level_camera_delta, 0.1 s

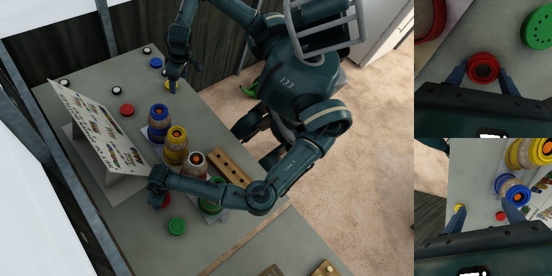R -17 754 692, 1 100 1, -39 1 -92, 76. L -52 979 328, 0 100 1, -33 1 -95, 65. Base. Camera 996, 10 85 52, 99 -12 0

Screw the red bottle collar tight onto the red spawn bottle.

R500500500500500500501 L501486500499499500485 B500500500
